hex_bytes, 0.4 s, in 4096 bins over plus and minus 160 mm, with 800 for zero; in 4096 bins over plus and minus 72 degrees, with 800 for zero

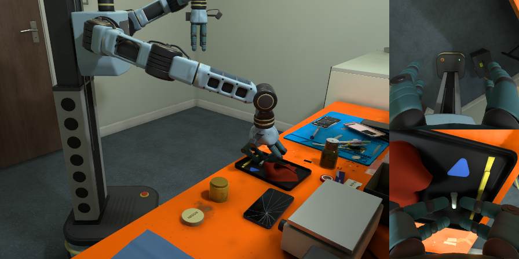R 224 462 842, 10 99 7, -84 5 54, 14, tips 19 -15 109, 19 15 109, -19 15 108, -19 -15 108. L 15 152 1233, 0 100 0, 4 0 -100, 112, tips 19 66 131, 19 -66 131, -19 -66 131, -19 66 131. Camera 465, 0 39 92, 100 -1 0

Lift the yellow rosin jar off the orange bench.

7E97FF6B77E983D7FFDD1800800800800800800800800800800800800800800800800800800000800800800800800800800800800800800800
